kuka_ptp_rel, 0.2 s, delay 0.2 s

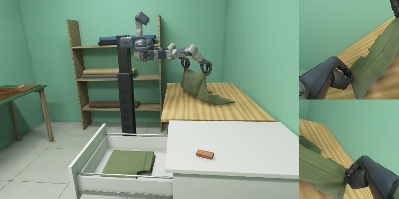R joints -41 86 81 92 -43 -86 -73, 591 -164 443, 12 6 -99, 90 42 14, 0, tips 16 38 124, 21 52 126, 2 47 125, -13 47 122, -27 49 110. L joints 39 85 -79 124 49 -101 83, 444 124 443, 9 1 -100, -99 -14 -9, 0, tips 15 -39 124, 21 -49 125, 6 -51 126, -13 -47 122, -28 -49 109. Torso joints 587. Base. Camera 350 -1801 747, -13 94 -30, 99 12 -4

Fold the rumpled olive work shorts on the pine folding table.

R: PTP_REL {A1 -0.16, A2 0.15, A3 -0.08, A4 1.03, A5 0.09, A6 -0.64, A7 -0.56}
L: PTP_REL {A1 -0.50, A2 0.27, A3 0.26, A4 0.66, A5 0.18, A6 -0.88, A7 0.76}
SET_base({forward -10.5, left -5.5, turn_left -0.01})
